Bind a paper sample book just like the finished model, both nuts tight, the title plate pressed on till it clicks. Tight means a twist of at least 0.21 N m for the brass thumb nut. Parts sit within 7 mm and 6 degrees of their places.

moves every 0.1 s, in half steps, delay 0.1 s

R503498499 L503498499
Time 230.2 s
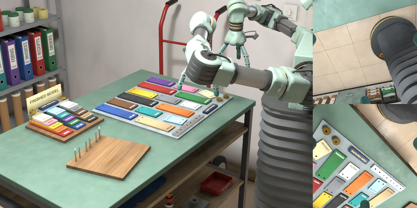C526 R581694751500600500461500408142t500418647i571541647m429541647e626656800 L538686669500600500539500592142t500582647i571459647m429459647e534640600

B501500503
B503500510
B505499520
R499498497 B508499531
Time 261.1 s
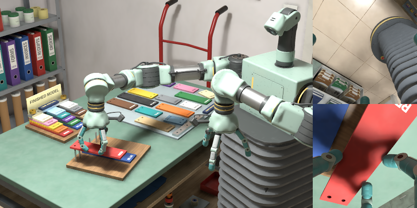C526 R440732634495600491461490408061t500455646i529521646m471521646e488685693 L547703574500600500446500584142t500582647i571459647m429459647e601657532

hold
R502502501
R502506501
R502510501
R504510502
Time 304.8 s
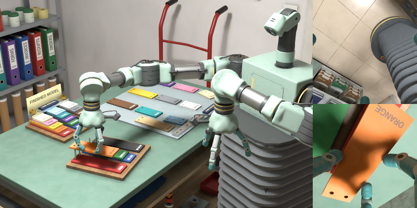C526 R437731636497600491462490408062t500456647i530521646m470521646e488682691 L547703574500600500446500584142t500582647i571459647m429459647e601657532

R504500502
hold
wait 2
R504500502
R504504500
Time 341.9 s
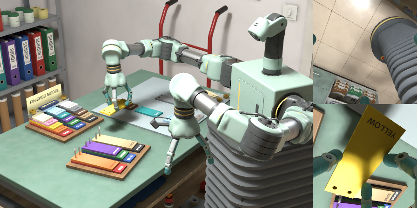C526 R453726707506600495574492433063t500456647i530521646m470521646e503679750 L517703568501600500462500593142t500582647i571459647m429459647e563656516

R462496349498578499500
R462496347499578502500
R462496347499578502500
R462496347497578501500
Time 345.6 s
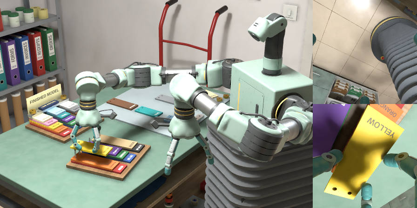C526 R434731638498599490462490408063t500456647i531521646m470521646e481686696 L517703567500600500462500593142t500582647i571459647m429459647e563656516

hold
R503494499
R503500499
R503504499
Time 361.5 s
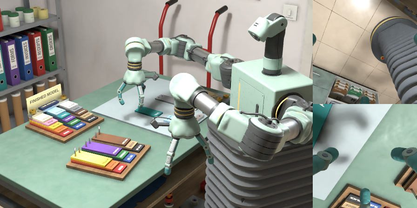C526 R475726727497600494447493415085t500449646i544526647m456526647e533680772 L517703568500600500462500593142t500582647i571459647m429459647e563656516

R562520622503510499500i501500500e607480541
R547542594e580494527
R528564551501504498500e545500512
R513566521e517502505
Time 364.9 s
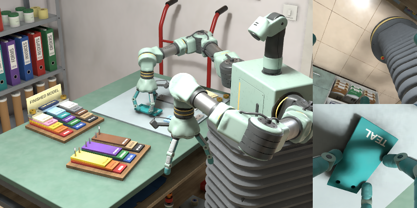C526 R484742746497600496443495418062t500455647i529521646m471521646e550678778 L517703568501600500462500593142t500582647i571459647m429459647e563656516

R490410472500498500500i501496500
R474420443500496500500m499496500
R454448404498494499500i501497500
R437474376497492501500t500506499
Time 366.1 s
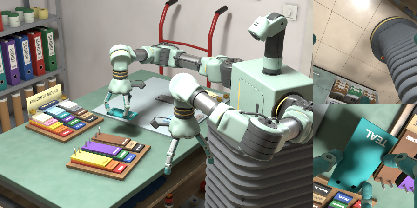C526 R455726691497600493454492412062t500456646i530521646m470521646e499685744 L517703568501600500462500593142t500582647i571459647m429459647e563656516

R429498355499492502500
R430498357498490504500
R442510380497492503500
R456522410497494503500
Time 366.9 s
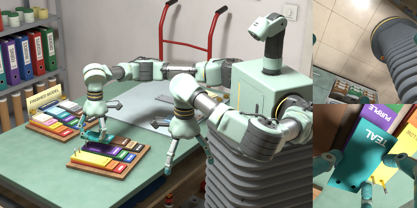C526 R437732656497600491461491409062t500456646i530521646m470521646e484688715 L517703567500600500462500593142t500582647i571459647m429459647e563656516

hold
hold
R503498499
R502500501
R502502501498500499500
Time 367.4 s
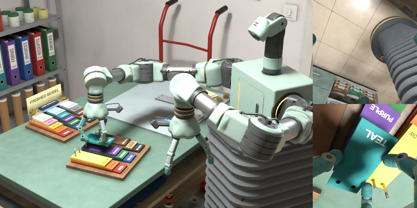C526 R437733657496600491461490408062t500456646i530521646m470521646e484689715 L517703568500600500462500593142t500582647i571459647m429459647e563656516

R502502501
R504504502
R504504500
hold
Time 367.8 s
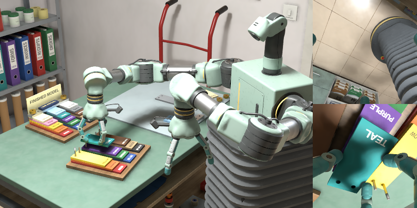C526 R437735657497599490461490409062t500456646i530521646m470521646e484690715 L517703568500600500462500593142t500582647i571459647m429459647e563656516

hold
hold
R502514501
R504528502
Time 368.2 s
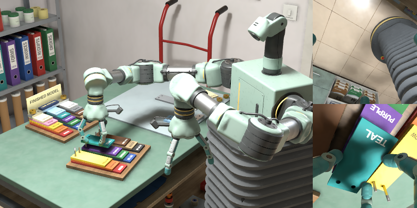C526 R437735657497599490461490409062t500456646i530521646m470521646e484690715 L517703568500600500462500593142t500582647i571459647m429459647e563656516

R504532502
R502520501m499497500
R502508501t500504500i504498500m496498500
R503502499t500499500i508501500m492501500
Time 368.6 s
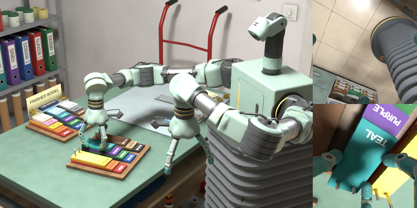C526 R437740657497599490461490409063t500456647i530521646m470521646e485693716 L517703568501600500462500593142t500582647i571459647m429459647e563656516

Rt500497500i511503500m489503500
Rt500496500i510503501m490503501
Rm494502500
Rt500499500i502501500m498501500
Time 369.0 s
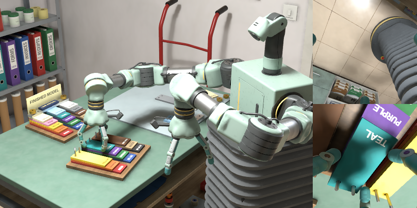C526 R437741657497599490461490409081t500452647i542524647m458524647e485693715 L517703568500600500462500593142t500582647i571459647m429459647e563656516

hold
R502492501
R502470501
R505444504
R514422519
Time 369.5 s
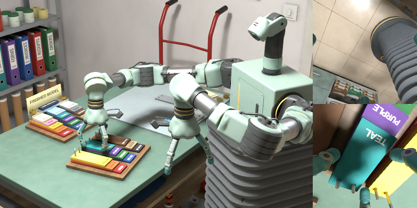C526 R437737657496599490461490409080t500452647i541524646m458524646e485691716 L517703568501600500462500593142t500582647i571459647m429459647e563656516

R529418540502502501500
R550440577502504501500
R567468609
R578490633501504498500
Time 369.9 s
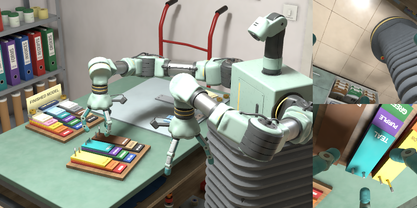C526 R444726668496600491460490409080t500452647i541524646m458524646e489685727 L517703567500600500462500593142t500582647i571459647m429459647e563656516

R582496639501504498500t500499500i501500500m499500500
R585498638501506498500
R586498636501506498500
R584498635501506498500
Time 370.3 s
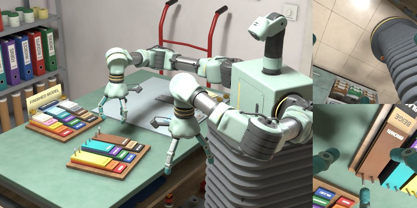C526 R459726692495600491457490410081t500451647i542524646m458524646e504685750 L517703568500600500462500593142t500582647i571459647m429459647e563656516

R583496637503506499500
R583496637
R586498636503504499500
R584498635501504498500e633468576
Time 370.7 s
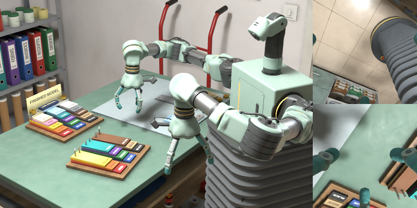C526 R473726716495600492454491412082t500451647i542524646m458524646e526681768 L517703568501600500462500593142t500582647i571459647m429459647e563656516

R584496635501506498500t500499500i501501500m499501500e637472562
R583496637501506498500e638476549
R584496635503506499500e636474538
R584498635e634470526
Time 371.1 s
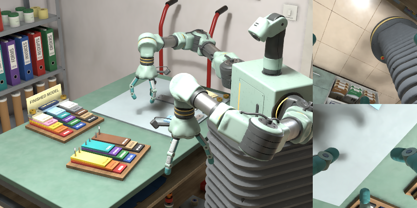C526 R487726740496600493451492413083t500450647i543525646m457525646e551676778 L517703568500600500462500593142t500582647i571459647m429459647e563656516

R584498635503504499500t500499500i501500500e624472515
R583498637503506499500
R583496637503506499500
R583498637503506499500
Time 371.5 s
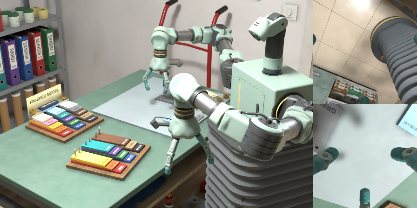C526 R502726764496600494448493415084t500449647i543525646m457525646e574671780 L517703568500600500462500593142t500582647i571459647m429459647e563656516

R584496635503506499500i501501500m499501500
R584496635e567482489
R584496635503506499500e557486489
R583498637e543490490
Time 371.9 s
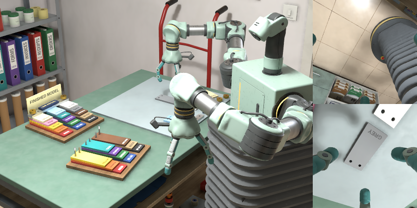C526 R516726789496600495446493416085t500449647i544525646m456525646e588668778 L517703568500600500462500593142t500582647i571459647m429459647e563657516

R581500632503506499500t500499500m499500500e529490493
R570520612
R555544586503504499500
R532564548
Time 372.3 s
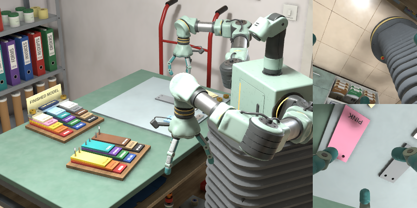C526 R529729809497600495444494418086t500449647i544525646m456525646e592668777 L517703568500600500462500593142t500582647i571459647m429459647e563656516

R515566521
R503546503
hold
hold
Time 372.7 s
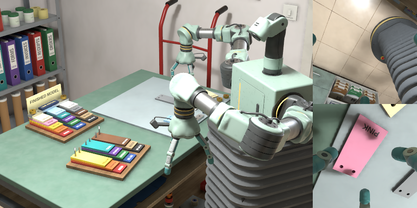C526 R530739812497600496443495418086t500449647i544525646m456525646e592672778 L517703568501600500462500593142t500582647i571459647m429459647e563657516

hold
hold
R503520499
R503540499
R503554499
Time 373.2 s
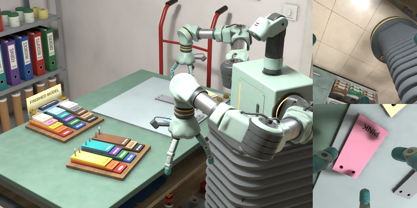C526 R530740812497600496443495418086t500449647i544525646m456525646e592674778 L517703568500600500462500593142t500582647i571459647m429459647e563657516

R503546499e497532503
R503532499e497528503
R503516499
R503504499
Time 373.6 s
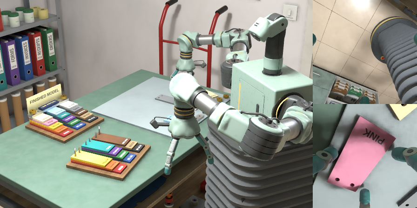C526 R530749812497600496443495418086t500449647i544525646m456525646e592679778 L517703568501600500462500593142t500582647i571459647m429459647e563656516

hold
hold
R503500499t500504500i496498500m504498500
Rt500512500i489494500m511494500
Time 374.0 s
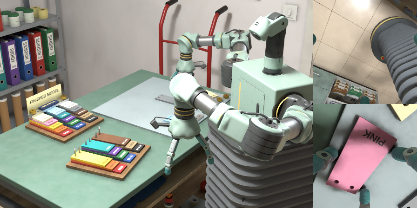C526 R530749812497600496443495418086t500449647i544525646m456525646e592679778 L517703568501600500462500593142t500582647i571459647m429459647e563656516

Rt500512500
Rt500512500i491494500m510495500
Rt500499500i496497500m504497500
Ri496496500m504496500
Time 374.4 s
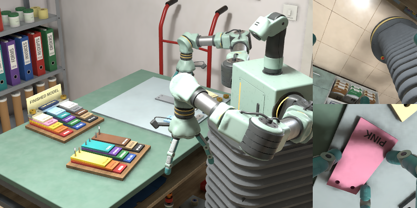C526 R531749812497600497443496418069t500454647i535521647m466521647e592679778 L517703568500600500462500593142t500582647i571459647m429459647e563656516

Rt500503499i498497499m502497499
Rt500508499i494495498m506495498
Rt500512498i491494497m509494497
hold
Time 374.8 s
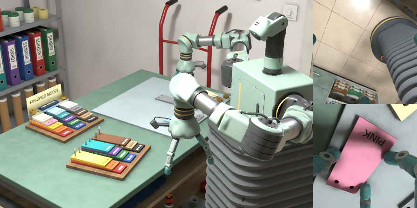C526 R530749812497600496443495418065t500453647i532520646m469520646e592679778 L517703568501600500462500593142t500582647i571459647m429459647e563656516

hold
hold
R503494499t500509499i498495500m503495500
R503486499m502495500
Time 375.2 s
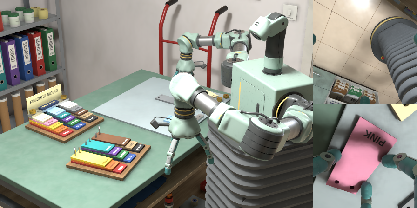C526 R530749812497600496443495418060t500454646i528519645m472519645e592679778 L517703568500600500462500593142t500582647i571459647m429459647e563656516

R503462499t500508499i499496500m501496500
R501438498
R503418497i500497500
R500412494t500507500m500497500
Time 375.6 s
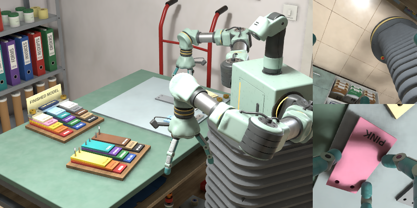C526 R530741812497600496443495418060t500454646i528520646m472519646e592673778 L517703568501600500462500593142t500582647i571459647m429459647e563656516

R492412477
R476418455e493462495
R454444418497498501500t500506499e490480498
R436470388497496501500e481500503
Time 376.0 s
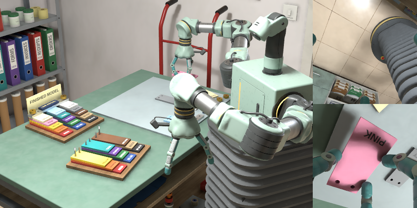C526 R527727806497600496443495418060t500454647i528520646m472520646e592666777 L517703568500600500462500593142t500582647i571459647m429459647e563657516

R426490367497494501500e468510508
R424496361e454516511
R424498361499494502500e441518512
R426498362e430520512
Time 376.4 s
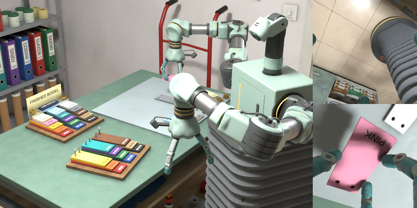C526 R513726782497600495446494416060t500454647i528520646m472520646e585668779 L517703568501600500462500593142t500582647i571459647m429459647e563657516

R426498362497494501500e411524510
R424496361
R423496363497496501500
R424496361499496502500
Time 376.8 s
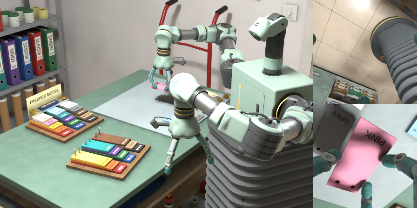C526 R499726758497600495448494415060t500454647i528520646m472520646e569672780 L517703568500600500462500593142t500582647i571459647m429459647e563656516

R426498362499494502500
R426498362497494501500
R426496362
R424496361497496501500
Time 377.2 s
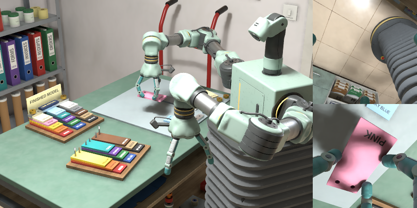C526 R485726734496600494451493413060t500454647i528520646m472520646e546676777 L517703568501600500462500593142t500582647i571459647m429459647e563656516

R424496361499496502500
R424496361499494502500
R424496361499494502500e357534411
R424496361e366526400
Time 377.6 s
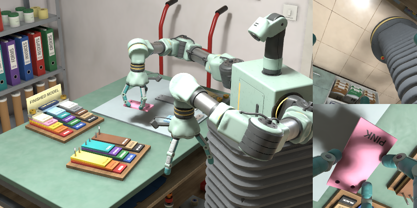C526 R471726710496600493453492412060t500455647i528520646m472520646e520683765 L517703568501600500462500593142t500582647i571459647m429459647e563656516

R426496362499496502500e377518391
R426496362497496501500e388514385
R425496364497494501500e397506378
R425498364
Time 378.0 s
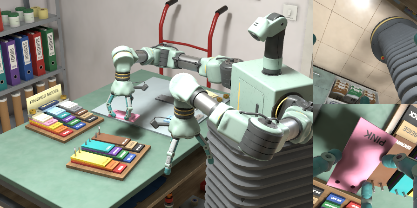C526 R457726686497600492456492411060t500455647i528520646m472520646e500685745 L517703568500600500462500593142t500582647i571459647m429459647e563656516

R425496364499496502500
R426496362499496502500
R424496361499494502500
R426498362499494502500
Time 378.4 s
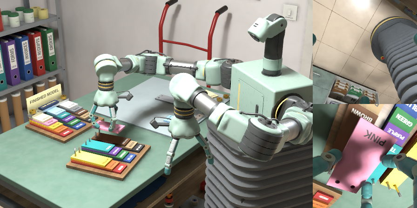C526 R443726662497600492458492410060t500455647i528520646m472520646e486684722 L517703568501600500462500593142t500582647i571459647m429459647e563656516

R428496367
R434498379498496504500
R452510413
R473524450
